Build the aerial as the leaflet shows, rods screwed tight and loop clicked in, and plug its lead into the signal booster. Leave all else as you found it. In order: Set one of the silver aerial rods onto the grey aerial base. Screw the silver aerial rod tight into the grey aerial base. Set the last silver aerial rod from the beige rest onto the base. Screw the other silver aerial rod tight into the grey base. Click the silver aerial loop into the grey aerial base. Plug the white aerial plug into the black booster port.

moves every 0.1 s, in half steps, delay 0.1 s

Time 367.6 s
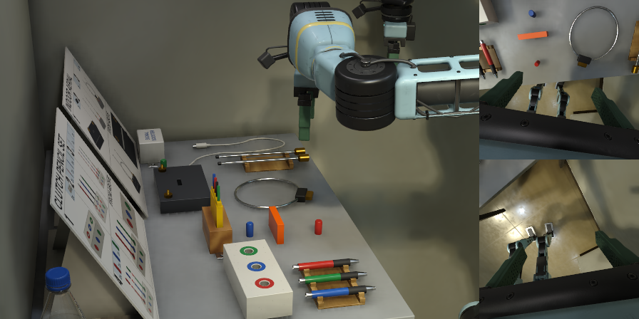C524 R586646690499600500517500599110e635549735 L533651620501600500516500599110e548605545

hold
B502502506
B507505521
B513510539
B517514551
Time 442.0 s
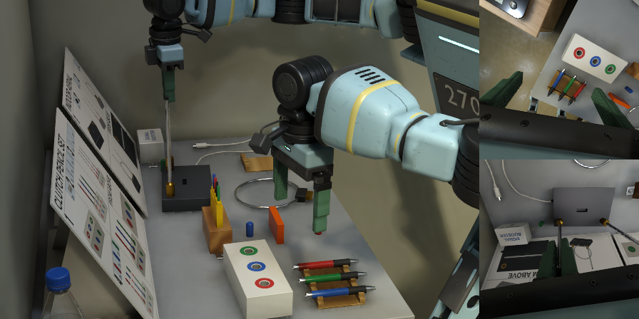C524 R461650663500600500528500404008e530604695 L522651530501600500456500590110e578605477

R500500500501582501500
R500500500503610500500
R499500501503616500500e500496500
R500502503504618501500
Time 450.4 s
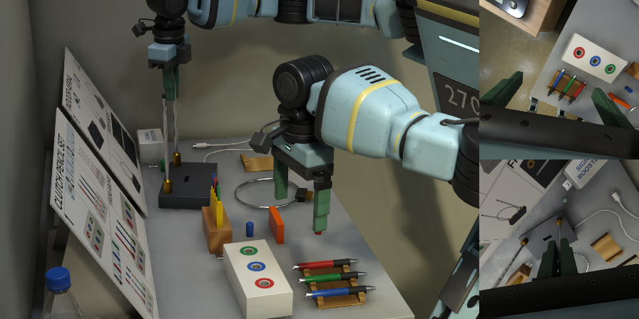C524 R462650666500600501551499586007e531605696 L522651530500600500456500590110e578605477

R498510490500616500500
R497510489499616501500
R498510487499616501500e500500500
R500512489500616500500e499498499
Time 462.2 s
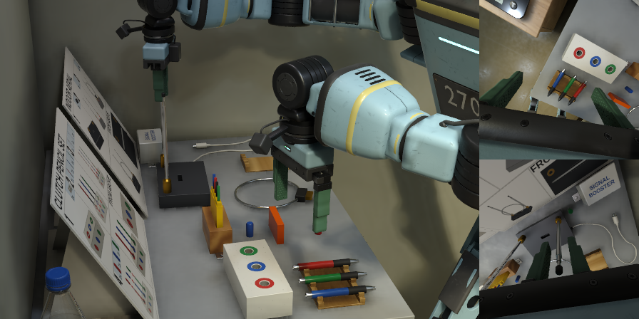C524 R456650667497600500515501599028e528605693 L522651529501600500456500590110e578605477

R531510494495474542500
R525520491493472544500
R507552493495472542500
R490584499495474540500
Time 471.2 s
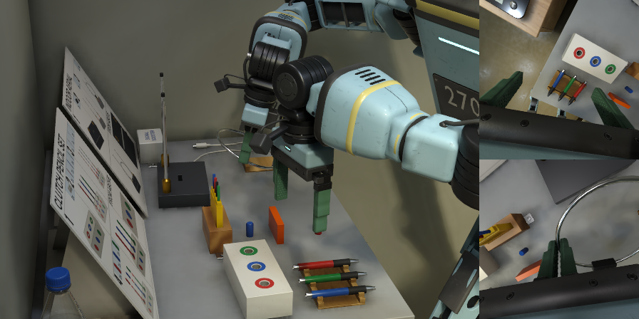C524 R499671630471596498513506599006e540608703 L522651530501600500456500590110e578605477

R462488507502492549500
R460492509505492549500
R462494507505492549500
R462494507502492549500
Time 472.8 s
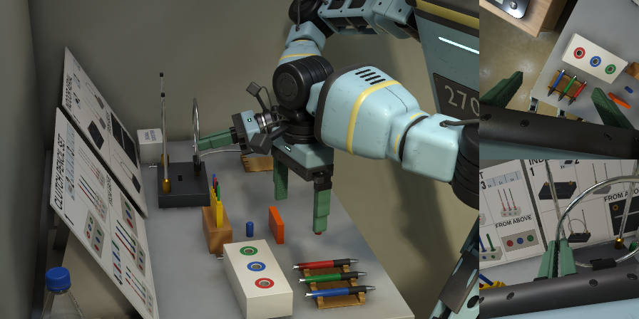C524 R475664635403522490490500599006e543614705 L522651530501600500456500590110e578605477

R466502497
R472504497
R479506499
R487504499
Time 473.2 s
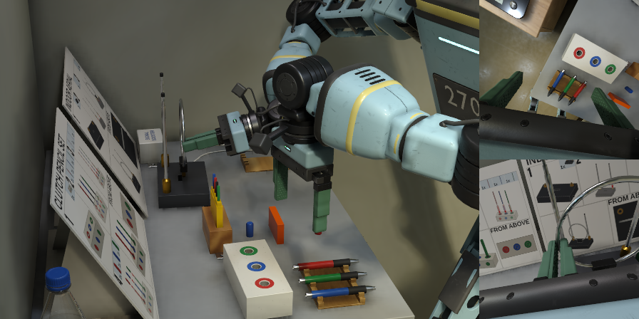C524 R468665634403522490490500600006e542615704 L522651530501600500456500590110e578605477

hold
hold
hold
R501502501
R501506501
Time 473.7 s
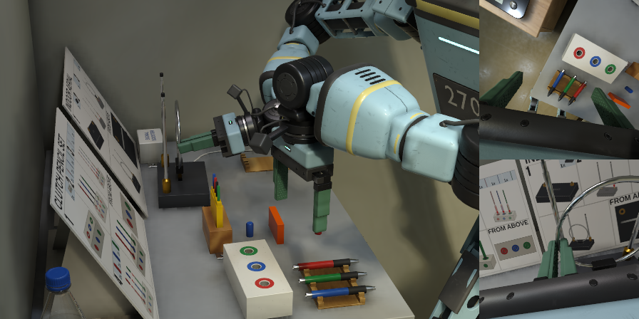C524 R467665634403522490490500599006e541616703 L522651530501600500456500590110e578605477

R500510500
R501512499
R501512499
R500512500
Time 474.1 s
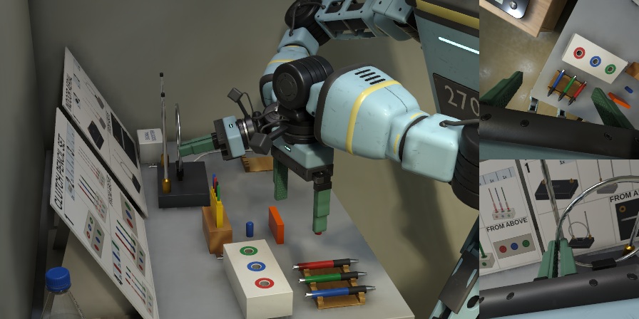C524 R467667634403522490490500599006e541617703 L522651530501600500456500590110e578605477

R500512500
R501510501
R501506501
R500502500
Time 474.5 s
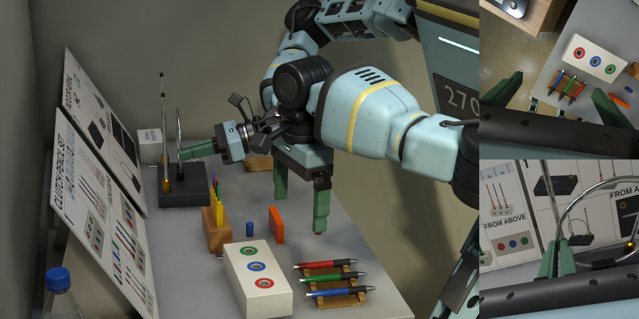C524 R467670634403522490490500599006e541618702 L522651530501600500456500590110e578605477

hold
R500502500500498500500
hold
R500502500500500500500
hold
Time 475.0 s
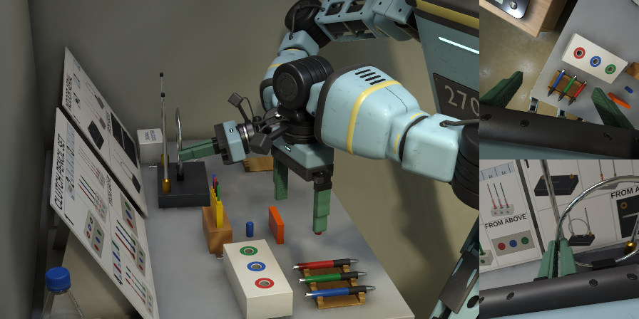C524 R467670634403522489489500599006e541618702 L522651529501600500456500590110e578605477

hold
R499504501497500500500
R500508503496500499500
R500512503496500499500
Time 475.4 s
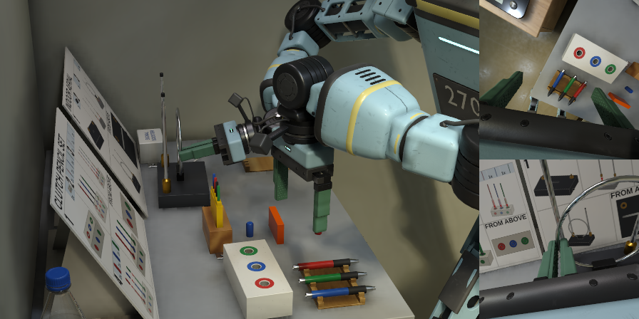C524 R467670634403522490489501599006e541619702 L522651529501600500456500590110e578605477

R500516506494500497500
R500518506494500497500
R499522507493500496500
R500524508493502493500
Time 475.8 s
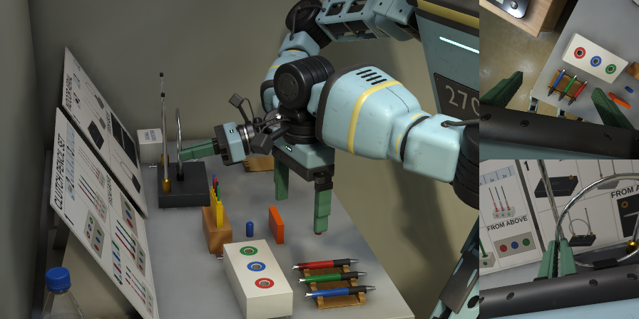C524 R467670634403520488489503599006e541619702 L523651529500600500456500590110e578605477

R500526511494502492500
R500526511496502493500
hold
hold
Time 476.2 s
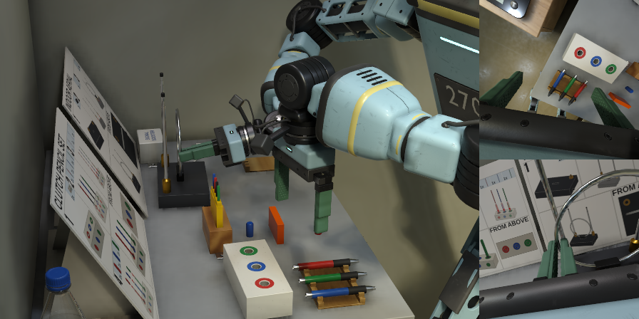C524 R467670634403518487488507599007e542619702 L523651529500600501456500590110e578605477

R500520508503502491500
R500514506508502491500
R500508503510504493500
R501502501508502494500
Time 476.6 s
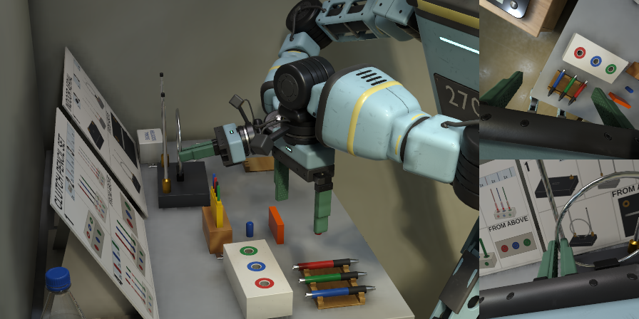C524 R467670634403519488488503599006e542619702 L523651529501600500456500590110e578605477

R500500500
hold
hold
hold
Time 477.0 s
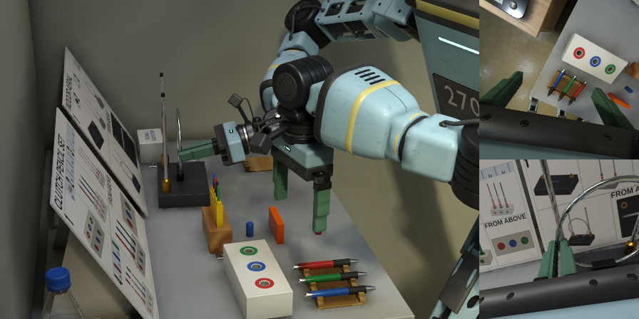C524 R467670634403522489489500599006e541619702 L522651530501600500456500590110e578605477

R500500500500500500518
hold
hold
hold
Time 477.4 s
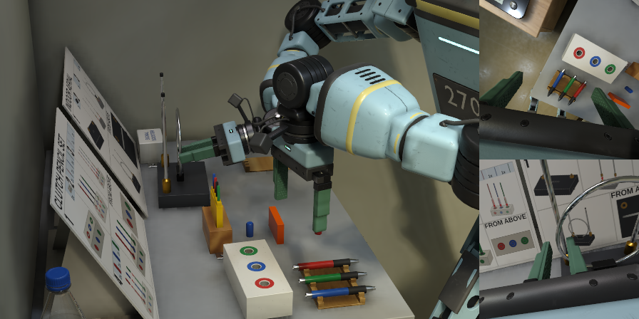C524 R467670634403522489489500599024e541619702 L522651530500600500456500590110e578605477

R506500500
R527494504
R550488509
R553488521503502491500
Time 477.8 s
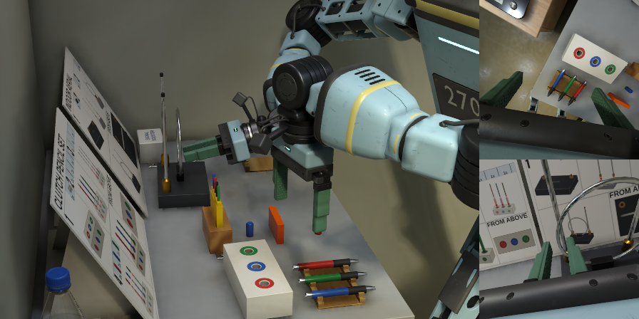C524 R471669635403522489489500599024e542618703 L522651529501600500456500590110e578605477

R544494535504502482500
R530502558508502469500
R521508576512502459500
R516510586514504455500
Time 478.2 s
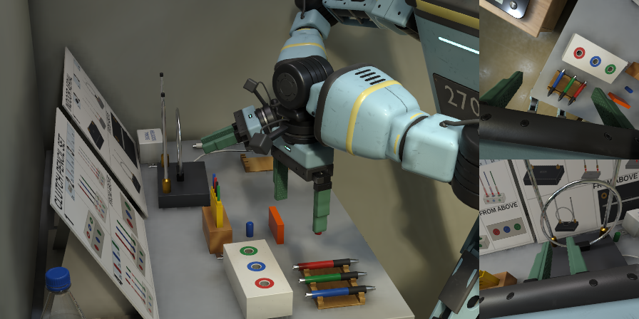C524 R479668644408539492490497599024e547607709 L522651529501600500456500590110e578605477

R518512588514504452500
R516512589514504452500
R515512590514504452500e537438511
R511518589512502453500e523452503
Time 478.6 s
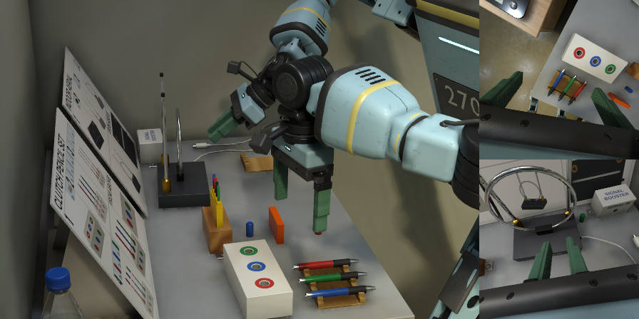C524 R483671663427569500491490599024e557589714 L522651529501600500456500590110e578605477

R502524589511502455510e510468498
R497536592512504453500e490490493
R488540595512504453500
R484546596512502453500
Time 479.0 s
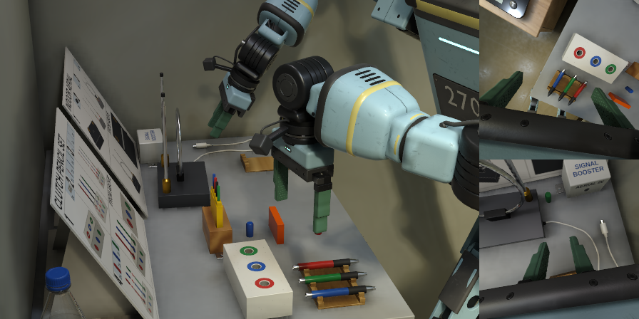C524 R482676683454589509488484598034e559582714 L522651530501600500456500590110e578606477

R483548595512502453500
R481546591514502455500
R480544586512502456500
R489530560508502469500
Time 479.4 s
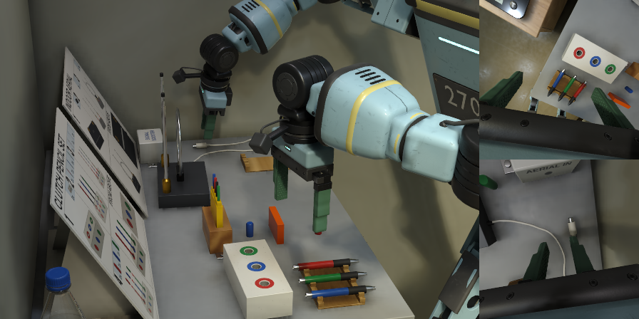C524 R478686704487597518484480597034e551593712 L522651530500600500456500590110e578605477

R499514524
hold
hold
R493516504503502500491
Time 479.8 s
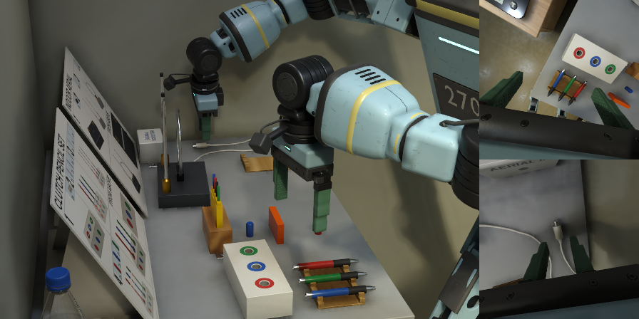C524 R477689710496598520483479596034e548603710 L522651529500600500456500590110e578605477

R487532510
R490536507500502500500
R497530503
R501518501
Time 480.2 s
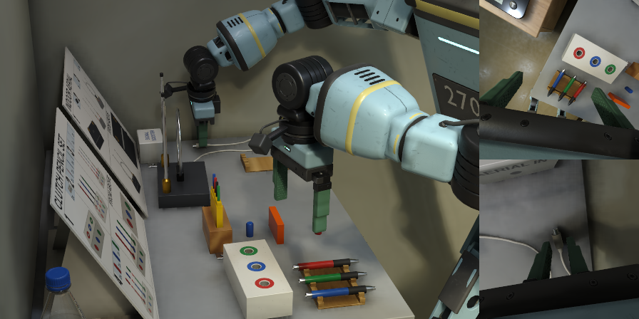C524 R475695711497598521485479597025e546608708 L522651530501600500456500590110e578605477

R500510500
hold
hold
R500498500500500500475
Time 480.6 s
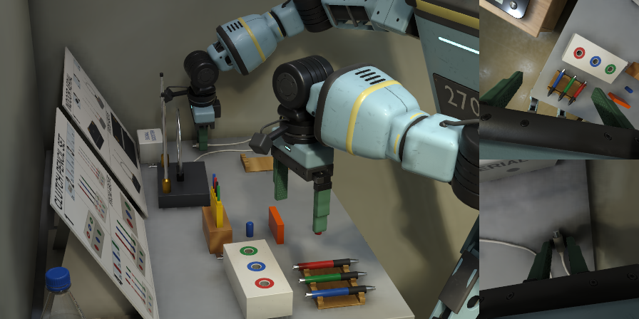C524 R475697711497598521485479597025e545609707 L522651530501600500456500590110e578605477

hold
R500500500
hold
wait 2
R490482493
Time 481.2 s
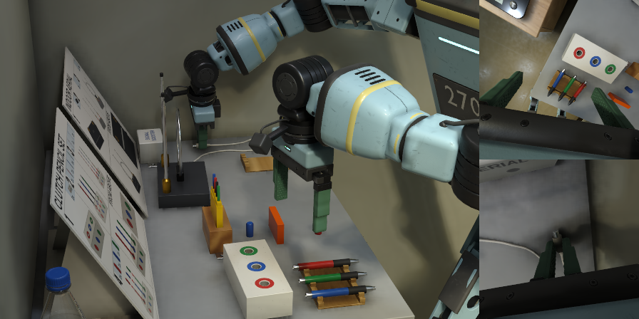C524 R475697711497598521485479597013e545609707 L522651530501600500456500590110e578605477

R477468483
R464474473500498500500
R456490465
R449498461501498501500
